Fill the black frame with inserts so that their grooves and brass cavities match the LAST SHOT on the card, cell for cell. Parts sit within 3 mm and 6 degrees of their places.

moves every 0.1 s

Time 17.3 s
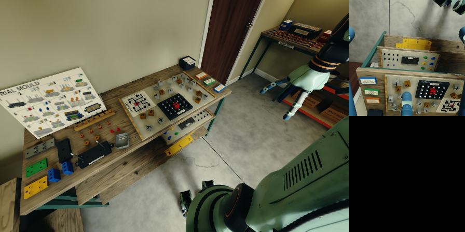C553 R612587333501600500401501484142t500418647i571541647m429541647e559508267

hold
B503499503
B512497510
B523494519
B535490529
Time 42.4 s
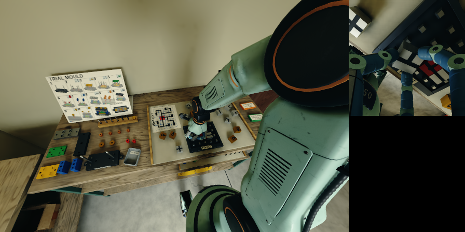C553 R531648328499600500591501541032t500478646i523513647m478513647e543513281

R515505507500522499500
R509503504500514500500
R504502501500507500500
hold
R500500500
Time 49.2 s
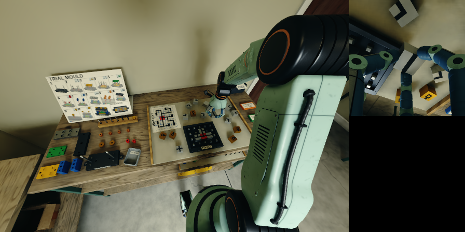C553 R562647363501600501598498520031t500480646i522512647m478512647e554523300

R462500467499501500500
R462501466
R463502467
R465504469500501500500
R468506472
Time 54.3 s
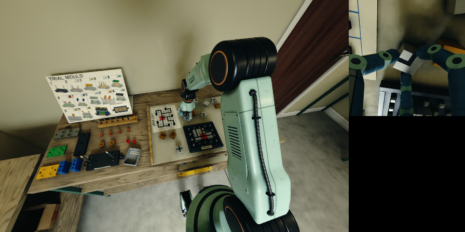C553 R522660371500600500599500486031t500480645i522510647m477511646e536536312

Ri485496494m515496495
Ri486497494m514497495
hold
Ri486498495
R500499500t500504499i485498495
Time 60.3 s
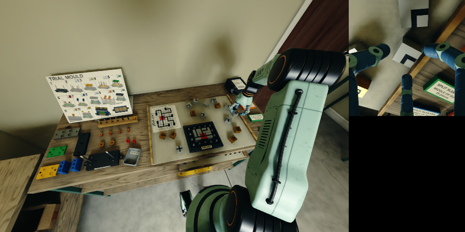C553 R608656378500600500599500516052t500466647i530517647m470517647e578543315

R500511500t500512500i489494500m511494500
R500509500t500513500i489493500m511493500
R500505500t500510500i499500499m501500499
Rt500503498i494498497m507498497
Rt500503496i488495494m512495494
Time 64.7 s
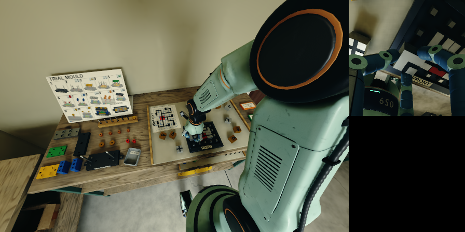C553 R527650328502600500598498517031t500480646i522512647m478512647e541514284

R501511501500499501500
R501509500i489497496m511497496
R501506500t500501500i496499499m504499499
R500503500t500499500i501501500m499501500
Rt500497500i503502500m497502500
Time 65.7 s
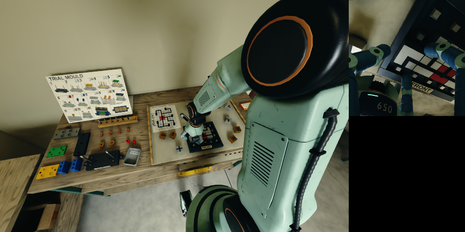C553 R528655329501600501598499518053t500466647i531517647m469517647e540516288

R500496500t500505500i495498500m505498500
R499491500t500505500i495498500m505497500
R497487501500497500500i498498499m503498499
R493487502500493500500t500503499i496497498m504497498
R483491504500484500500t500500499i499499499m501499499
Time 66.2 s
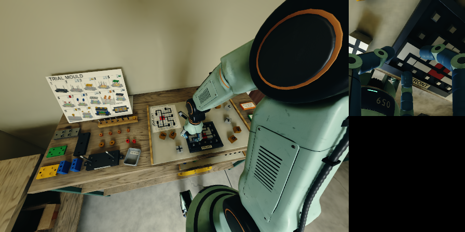C553 R525649329501600501597499526039t500473646i524514645m476514646e540514284

R473496507500475501500t500495500i503502500m497502500
R465502510499469501500t500492501i506504501m494504501
R460506512499466500500m494504501
R461510511500466500500
R465512509500468501500
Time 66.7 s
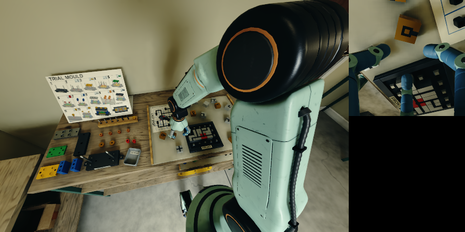C553 R506652335501600500565499576052t500466647i530517646m470517646e532519289

R474511506500476501500t500499500
R485508504500485501500
R493504502500493501500
R498501501500498501500
hold
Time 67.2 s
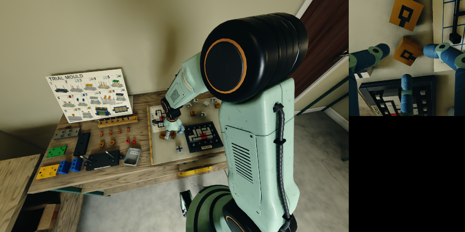C553 R500655336500600500549500587053t500465647i530517646m470518646e527523293

hold
R501504500
R501508500t500506500i496497500m505497500
R500511500t500512500i490494500m510494500
R500511500t500513500m510494500
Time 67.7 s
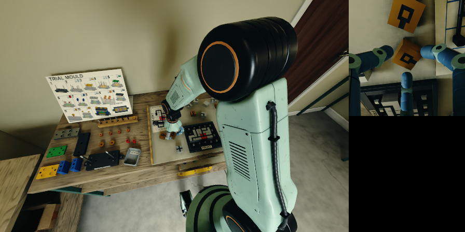C553 R500658336500600500549500587039t500473647i524514646m476514647e527524295

R500508500t500513500i490494500m510494500
R500504500t500513500i500501500m500501500
Rt500502498i495498498m505498498
R500501501t500503496i489496495m511496495
Rt500503496i485492493m515492493
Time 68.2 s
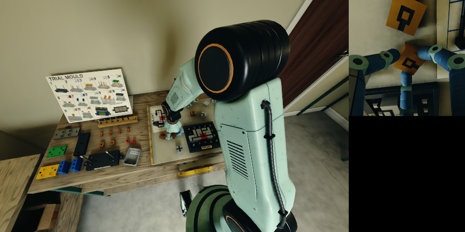C553 R500660337500600500549500587031t500480646i523512646m477512647e526525296

Ri486494494m514494494
R500500500i486496495m514496495
Ri487497495m514497495
hold
Ri487498495m513498495
hold
R500497500
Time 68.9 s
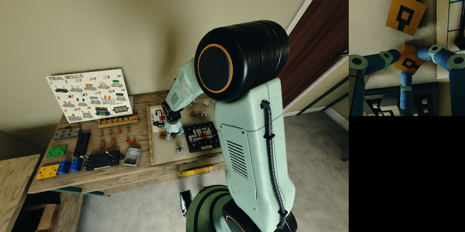C553 R500660337500600500549500587030t500481645i523512646m478512646e526525296

R500492500
R501485500i486498495m514497495
R502478500500498500500t500503499
R508474500500493500500
R517475500500486500500t500502499
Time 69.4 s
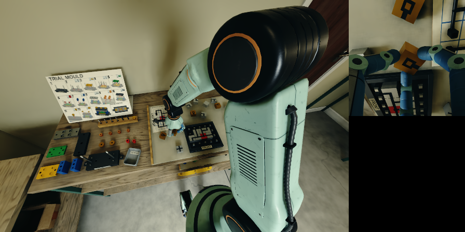C553 R503650337499600500542500591030t500481645i522512646m478512646e530521291

R528483500499480500500m514498495
R537492500499474500500
R541500501500471500500
R540504501500471500500i486498495
R532505500500475499500t500501499
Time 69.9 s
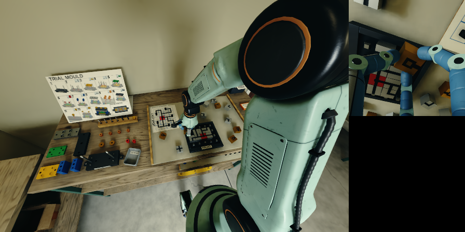C553 R522648336499600499495501600030t500481645i522512646m478512646e539517288

R522504500500483499500m515498495
R512503500500490499500t500501500
hold
hold
R500499500
hold
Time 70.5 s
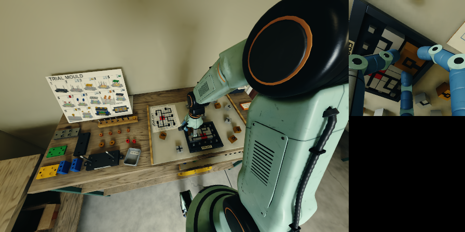C553 R527649336500600499482501598031t500480646i522512646m478513647e541517288

R500500501497500499500
R499501502492501498500
R499503502491501498500
R500505501
R500507500i485498495
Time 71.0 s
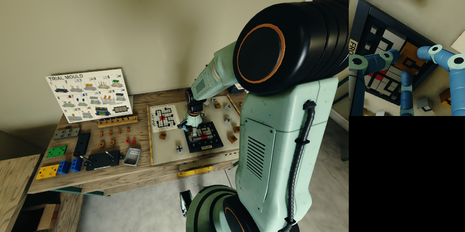C553 R527651337503599489483511598031t500481646i522512646m478513647e539520293

R501508499
R501509499i493499498m508499498
R501506500t500499500i500499500m501500500
R500502500t500497500i502501500m498501500
Rt500495500i503502500m496502500
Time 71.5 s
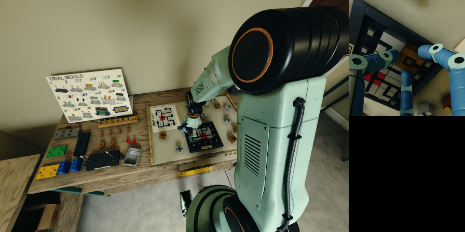C553 R527654337503599489483511598033t500480646i524512647m477513647e539521295

Rt500487501i508506500m490506500
Rt500488501i506504500m489507500
Rt500491501i504503500m490506500
Rt500496500m493505500
R500498500m495503500
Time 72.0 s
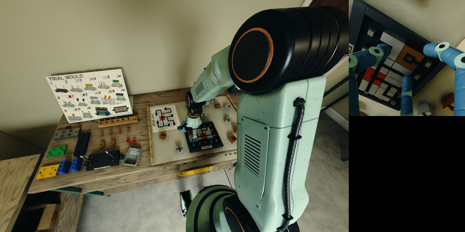C553 R527654337503599489483511598055t500466647i530517647m466519646e539521295

R500494500m497502500
R498490500500499500500m503498500
R495488499500496500500m505497500
R487490499501490500500
R475493499502481501500m503498500
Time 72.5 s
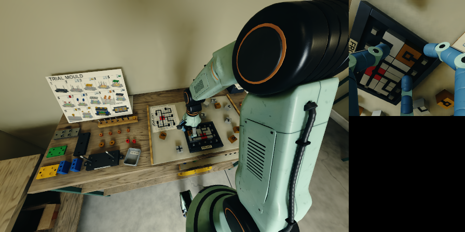C553 R524650336503599490476510596055t500465646i530517647m468519646e538519292

R464497499502474502500
R457499499503470502500
R453502498503468502500
R452504498502468503500
R454508498502469503500
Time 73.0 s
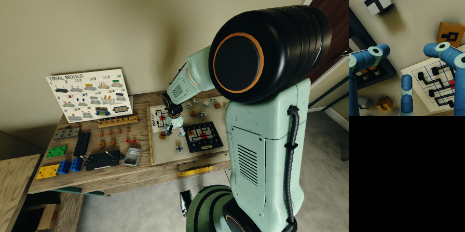C553 R501650336504600497428505569054t500465646i530517647m469518646e529521291

R456511499502470504500
R465512499501475503500
R477510499501482502500
R488506500501490502500
hold
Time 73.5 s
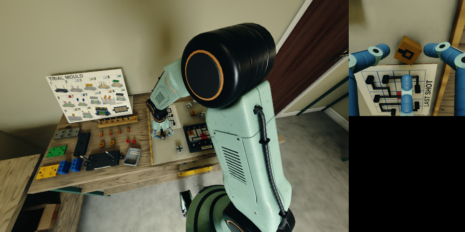C553 R485655336501600500406500535054t500465646i530517647m469518646e520525293

R500500500
hold
hold
R500504500
R500508500t500505500i494497500m505497500
R500511500t500512500i489494500m510494500
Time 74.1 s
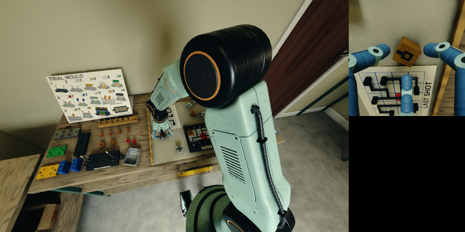C553 R485656336500600500406500535052t500466646i530517647m470517646e520526294

R500512500i489494500m510494500
R500508499t500512500i489494500m510494500
R500504500t500512500i500500499m502499500
Rt500502499i494498497m505499498
Rt500503497i489495495m510496495
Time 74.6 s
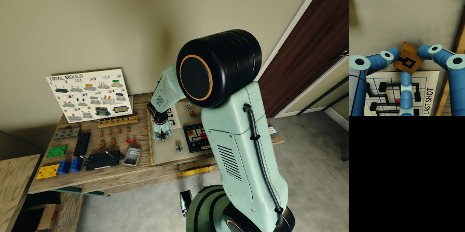C553 R485660336500600500406500535032t500480648i523512647m476513647e518528296

R499501500t500503496i484493493m514493493
Ri485494494m514495494
Ri486496495
Rt500505498i487497495m513498496
hold
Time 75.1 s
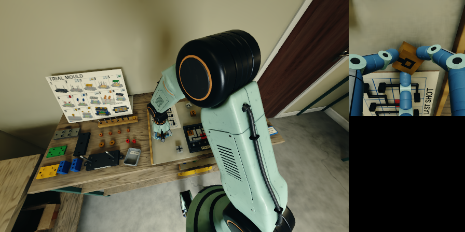C553 R485660336500600500406500535031t500479645i522511646m477511646e518528296

hold
R500495500m514498495
R500489500t500504498
R501481500500501500500i486497495
R504476501500502500500
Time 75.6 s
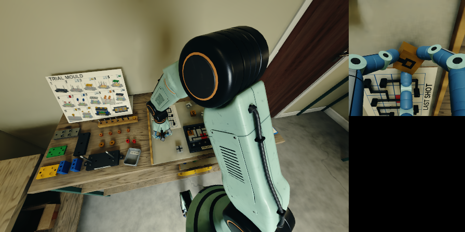C553 R485656336500600500407500536031t500480645i522511646m477512646e520526294

R513475503500507500500t500503499
R523478506500513500500i486497495
R534485509500518500500
R542492510499521500500i486498495
R546497511499523500500m514498495
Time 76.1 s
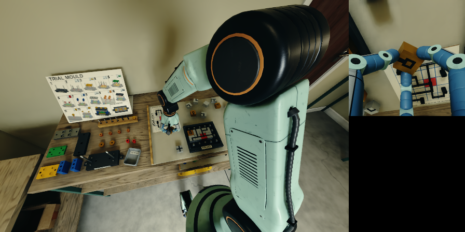C553 R499647339499600500419500559031t500479645i522511647m477512646e530520290

R546499511500523499500
R546500511500523499500t500502499
R545500511500522500500i485498495
R545501511500522500500
R545502511500522499500
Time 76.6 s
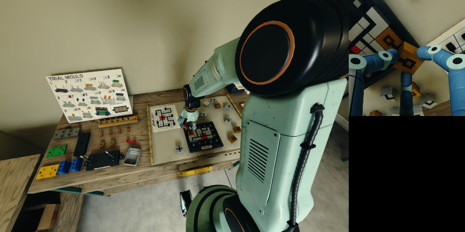C553 R524647345499600500451500587031t500480645i522512647m477512646e540518291

R543504510500522499500
R538506509500520499500
R527505507500515499500t500501500m515498495
R516503505500510499500
R508501502
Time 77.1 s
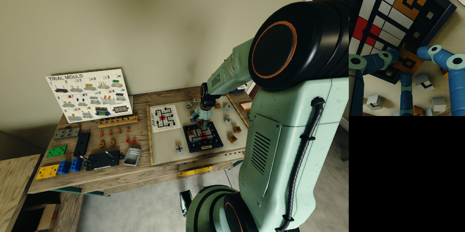C553 R542649349499600499481500598031t500479645i522512647m477512647e546520294

hold
R500499500501500500500t500504498i487493495m512494495
hold
hold
R500500500i488497495
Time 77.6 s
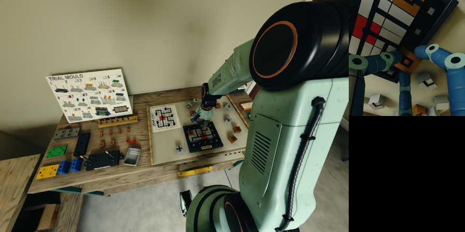C553 R542649349500600500482500598027t500483643i522508646m476510646e547520294

R500500500499500500500
R500499501496501499500
R499499502492501498500
R499500502488501497500
R499500503486502497500
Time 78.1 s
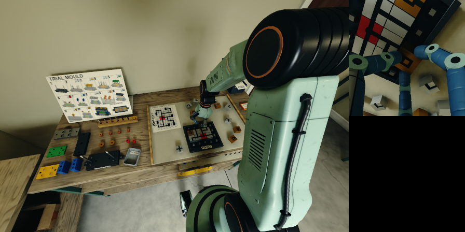C553 R542649349502599489483511598027t500483643i521508646m476510646e546523299

R498500503487502498500
R499500502489501498500
hold
R500499501
R500499500500500500500
